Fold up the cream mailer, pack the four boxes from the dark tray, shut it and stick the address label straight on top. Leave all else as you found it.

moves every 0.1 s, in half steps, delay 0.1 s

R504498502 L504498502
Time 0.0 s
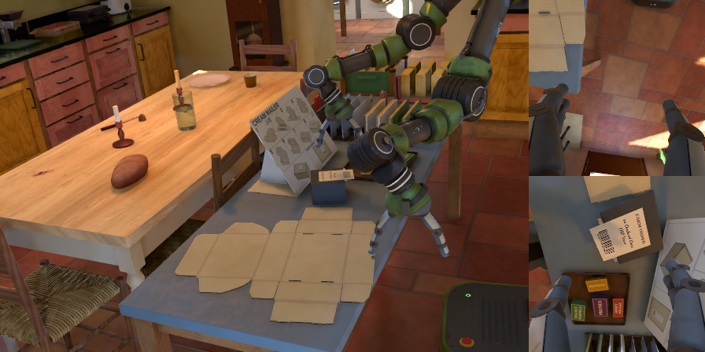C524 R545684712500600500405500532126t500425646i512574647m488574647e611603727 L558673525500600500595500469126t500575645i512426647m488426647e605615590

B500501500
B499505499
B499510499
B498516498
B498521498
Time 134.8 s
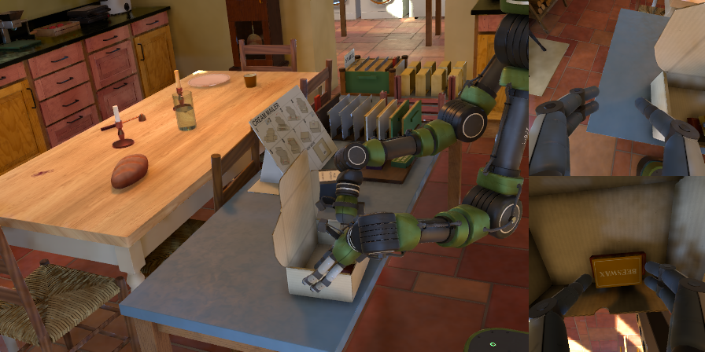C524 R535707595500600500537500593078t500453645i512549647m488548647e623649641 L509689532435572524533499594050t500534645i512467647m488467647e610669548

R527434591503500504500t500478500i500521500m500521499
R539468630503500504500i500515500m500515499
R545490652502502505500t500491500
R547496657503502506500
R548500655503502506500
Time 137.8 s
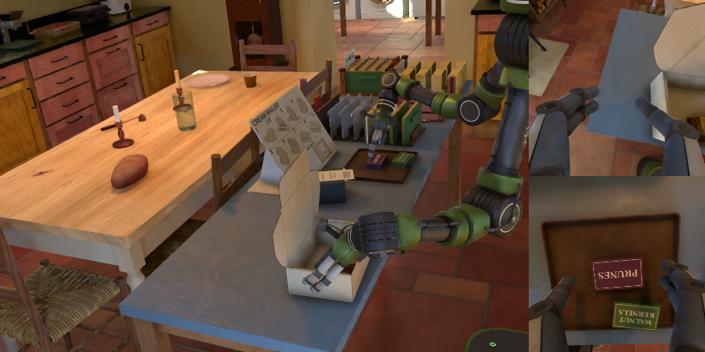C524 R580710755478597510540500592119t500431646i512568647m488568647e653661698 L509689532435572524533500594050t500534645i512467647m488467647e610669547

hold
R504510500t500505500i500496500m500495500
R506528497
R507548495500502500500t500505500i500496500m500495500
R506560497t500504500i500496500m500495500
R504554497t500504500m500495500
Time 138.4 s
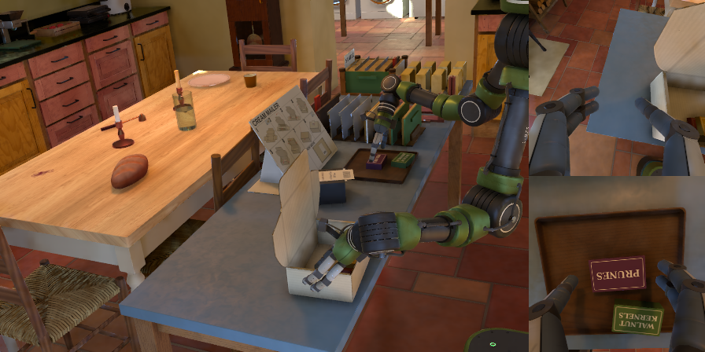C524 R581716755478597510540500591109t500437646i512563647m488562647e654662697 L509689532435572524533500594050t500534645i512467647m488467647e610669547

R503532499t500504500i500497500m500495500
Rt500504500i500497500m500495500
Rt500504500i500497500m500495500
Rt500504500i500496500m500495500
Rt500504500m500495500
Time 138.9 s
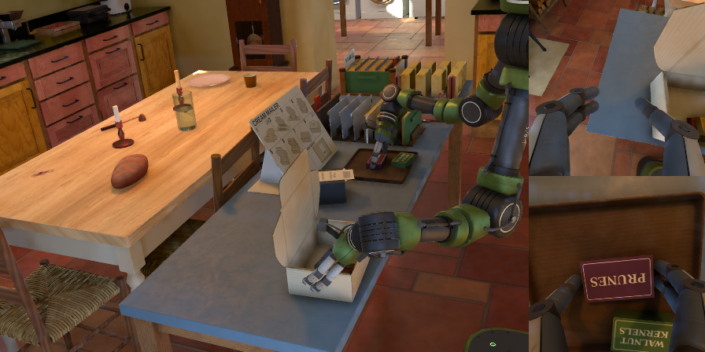C524 R581722755478597510541500591096t500443646i512558647m488555646e654662697 L509689532435572524533500594050t500534645i512467647m488467647e610669547

Rt500504500i500496500m500495500
Rt500499500i500496500m500499500
R503494499t500499500i500496500
R502488501i500496500
R502472501i500496500
R500450500i500496500
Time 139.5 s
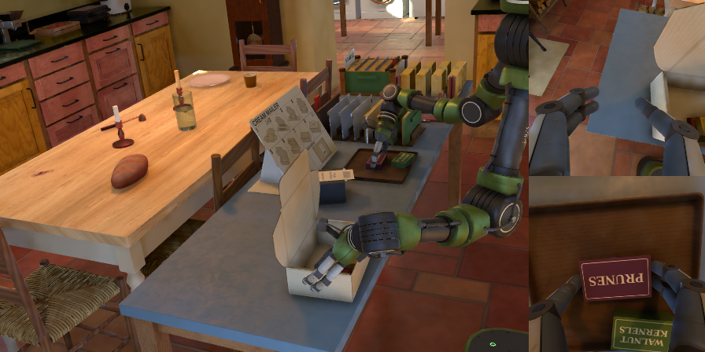C524 R581721755478597510541500591092t500444646i512552647m488553646e654662697 L509689532435572524533500594050t500534645i512467647m488467647e610669547

R501448498t500503500i500499500m500497500
R501462498t500508500i500497500m500494500
R503484499t500511500i500494500m500492500
Rt500510501i500492501m500492501
Rt500511500i500489500m500490500
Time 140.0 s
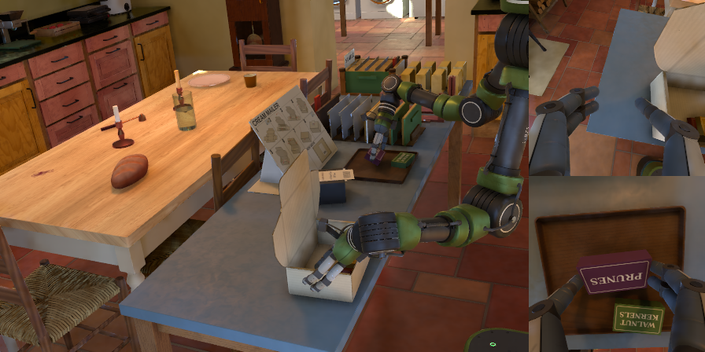C524 R581713754478597510541500591088t500446645i512552647m488551646e654662697 L509689532435572524533500594050t500534645i512467647m488467647e610669547

hold
R503482499t500511500i500486500m500495500
R503450499m500497500
R494424481502500501500
R481414450
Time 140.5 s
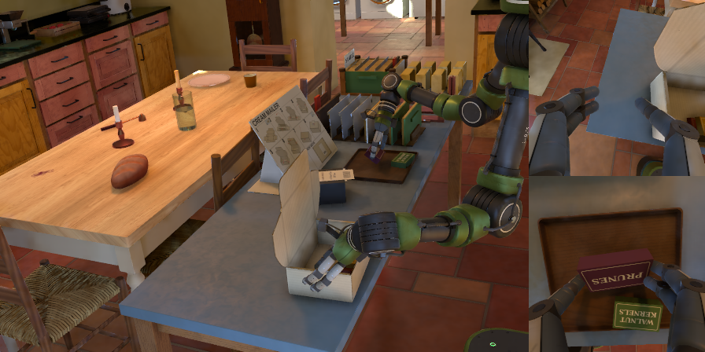C524 R581708754478597510541500591084t500448645i512552647m488545646e654662697 L509689532435572523533500594050t500534645i512467647m488467647e610669547

R468430409
R456458376
R448484356
R446496348499498502500
R444500347
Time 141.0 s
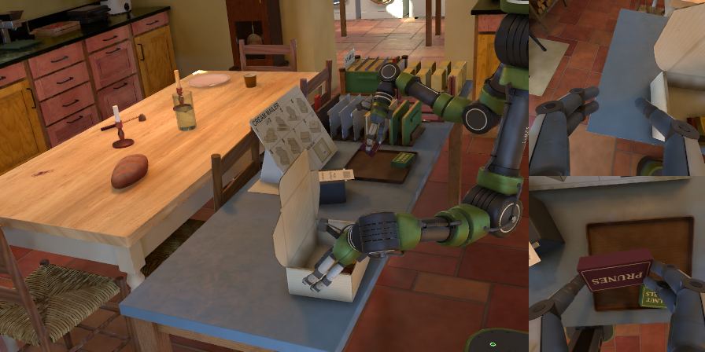C524 R572698732478597511541499591084t500448645i512552647m488545646e655666685 L509689532435572523533500594050t500534645i512467647m488467647e610669547

R446498348499498502500
R444498347
R446498348
R444498347497498501500
R446500348
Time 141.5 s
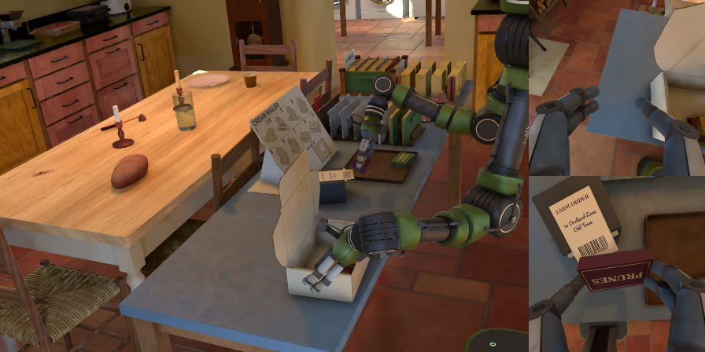C524 R560698699478597511540499592084t500448645i512552647m488545646e654668674 L509689532435572523533500594050t500534645i512467647m488467647e610669547

R446500348
R445498350499498502500
R446498348
R445498350499496502500
R446498348
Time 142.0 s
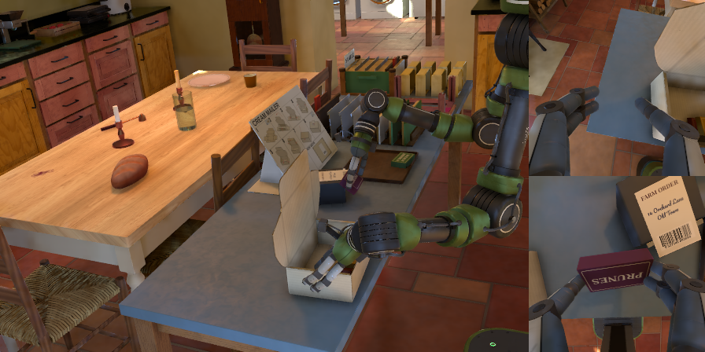C524 R547698665478597510539499592084t500448645i512552647m488545646e648667665 L509689532435572523533500594050t500534645i512467647m488467647e610669547

R445498350
R446498348
R445496350
R446496348499498502500
R446496348
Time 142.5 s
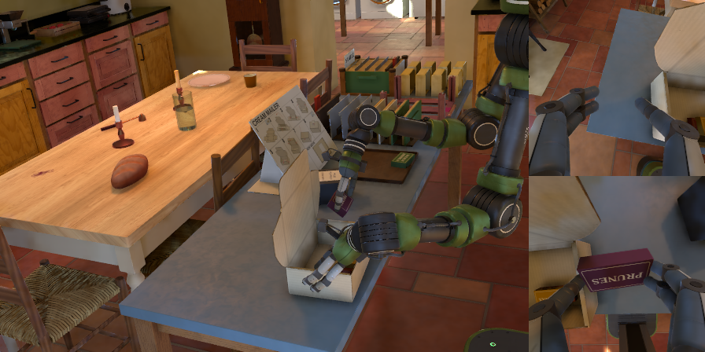C524 R534698632478597510538499593084t500448645i512552647m488545646e636661654 L509689532435572523533500594050t500534645i512467647m488467647e610669547

R445500350497498501500
R447504354497498501500
R458526381
R477558427
R492588471
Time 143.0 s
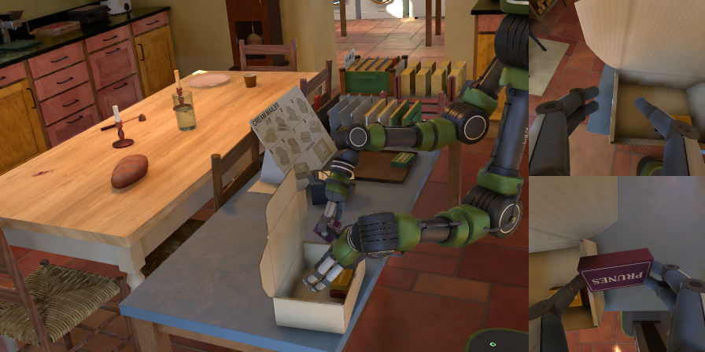C524 R522701602478597509537499593084t500448645i512552647m488545646e622649641 L509689532435572523533499594050t500534645i512467647m488467647e610669548

R501600494
R508608506i500488500m500494500
R512620511
R494504499501500498500
hold
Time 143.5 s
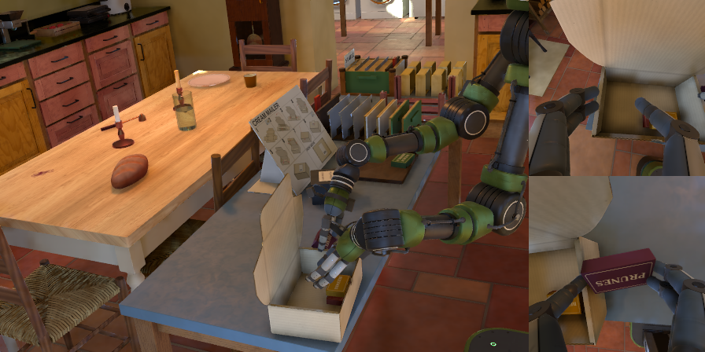C524 R520707599470595500535511593086t500449642i512555646m488549646e623649643 L511688533434571523533500594050t500534645i512467647m488467647e610668548

hold
hold
hold
hold
R508504506
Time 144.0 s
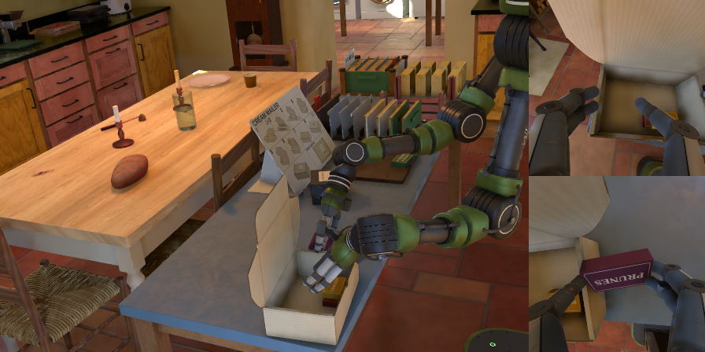C524 R518706598472596502536508593084t500448645i512553647m488547646e622649642 L509689531434572524533499594050t500534645i512467647m488467647e610669547

R504504505
R504502505i500490500m500494500
R504500505
Li500501500m500501500
R507494508 L492508494499500497500t500495500i500505500m500505500
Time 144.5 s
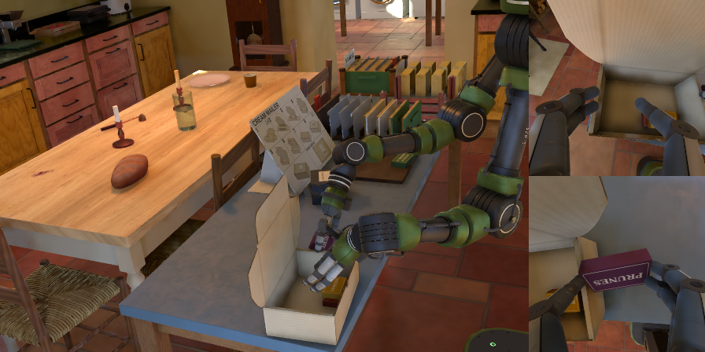C524 R519705598473596503536507593084t500448645i512552647m488546647e622649641 L509689532435572524533499594050t500534645i512467647m488467647e610669547

R508484511 L472526484497500492500
R509472514 L451544473495500488500t500495500i500506500m500505500
R510464512 L439556466492500485500t500495500i500506500m500505500
R512462508 L438560472491500482500t500498500i500501500m500501500
R516462504 L447560489492500480500t500493498i500506498m500506498
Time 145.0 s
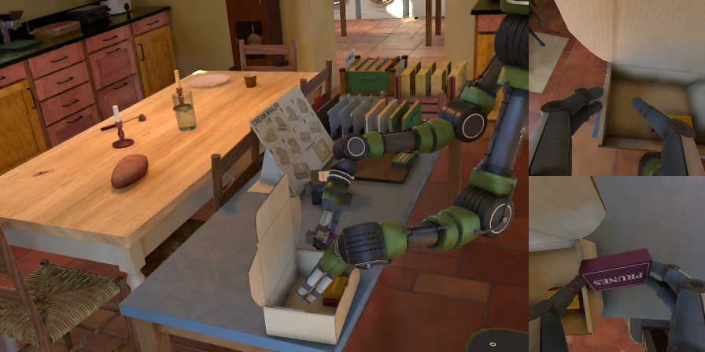C524 R520701600473596504536506593084t500448645i512552647m488547647e623650642 L500697527440577522533500594036t500528645i512475647m488474647e600664542

R518462500 L466548500493500483500t500498500i500501500m500502500
R521462499 L484526505t500494499i500506499m500505499
R521462499 Lt500490497i500509498m500508498
R521460499 Lt500501501i500499501m500499501
R516468499 Li500496501
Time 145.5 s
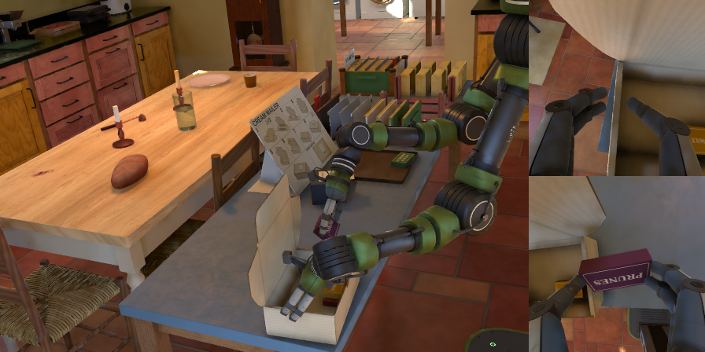C524 R523693600473596504536506593084t500448645i512552647m488547647e626652643 L494705526448583519534500594020t500518643i512482645m488481645e594661541

hold
hold
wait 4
R504496502
hold
hold
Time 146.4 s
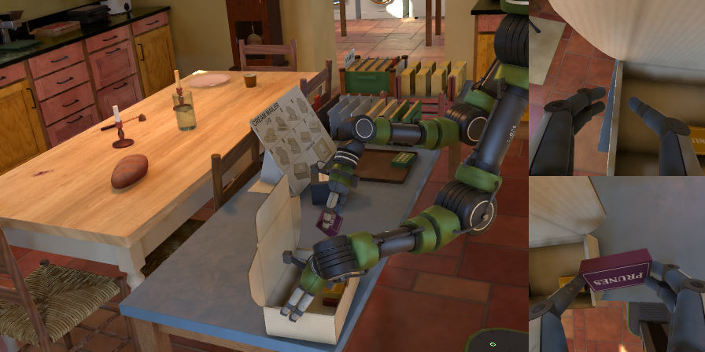C524 R525690600473596504536506593084t500448645i512552647m488547647e626652643 L494705526447583519534500594031t500524646i512477647m488476647e594661541

hold
L503524499t500495500i500505500m500506500
L503546499
L504548502t500495500i500505500m500506500
L504532502t500495500i500505500m500506500
Lt500495500i500505500m500506500
